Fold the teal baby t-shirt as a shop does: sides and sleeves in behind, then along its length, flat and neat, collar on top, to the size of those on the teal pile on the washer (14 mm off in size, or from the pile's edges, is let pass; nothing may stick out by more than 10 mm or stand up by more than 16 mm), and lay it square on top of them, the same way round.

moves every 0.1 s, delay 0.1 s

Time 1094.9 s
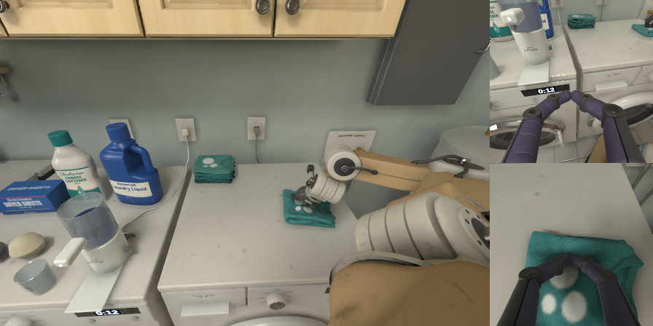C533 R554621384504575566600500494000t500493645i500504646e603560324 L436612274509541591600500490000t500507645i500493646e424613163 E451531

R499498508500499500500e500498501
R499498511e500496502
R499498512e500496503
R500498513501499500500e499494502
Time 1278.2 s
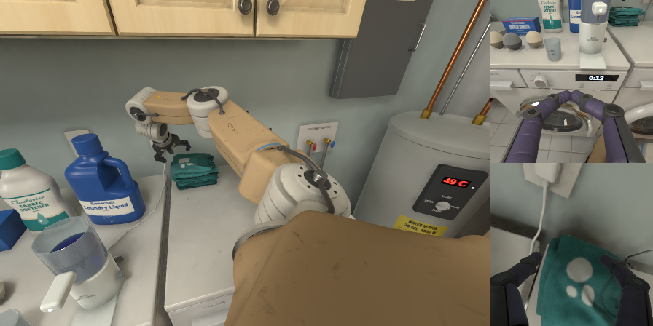C533 R434599423497576565585468541086t500448646i500551647e484535358 L423612241469541586594500535000t500507645i500493646e460613135 E425532

R502499499503498497500t500495500i500506500
R502500500503499497500t500498500i500503500
R502500500503499497500t500494500i500506500
R502500500503498497500t500497500i500503500
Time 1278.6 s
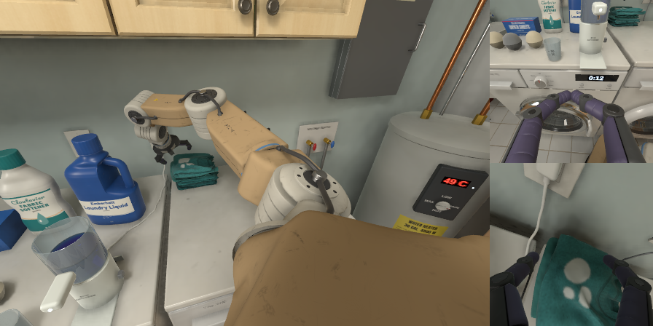C533 R434599424499573568583462541096t500443646i500556647e483536357 L423612241469541586594500535000t500507645i500493646e460613135 E425532

R502500499503498496500t500494500i500505500
R502500499502498496500
R501501499
R502503499501499499500
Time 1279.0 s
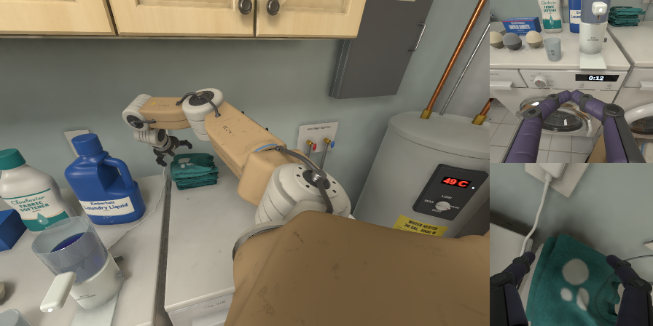C533 R434600424501571570580457543106t500438646i500560647e482536357 L423612241469541586594500535000t500507645i500493646e460613135 E425532

R502504499501500500500
R502505499
R501504499
R501504498
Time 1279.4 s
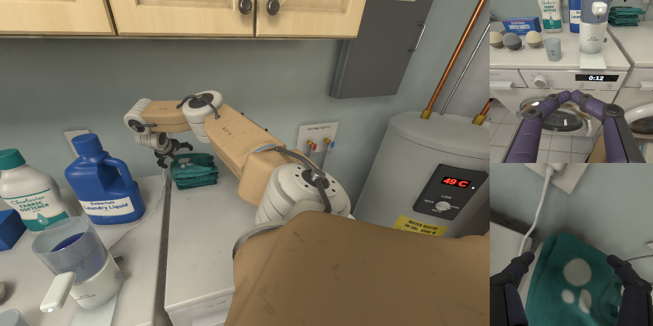C533 R435603425501571571580457542107t500437646i500561647e482538357 L423612241469541586594500535000t500507645i500493646e460613135 E425532

R501504498
R501504499
R501504499
R501503498
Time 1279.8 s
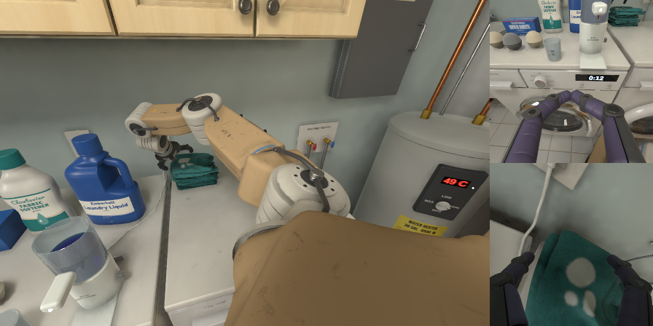C533 R435605425501571571580457542107t500437646i500561647e482539357 L423612241469541586594500535000t500507645i500493646e460613135 E425532

hold
Li500504498
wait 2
R502498499
R503498499
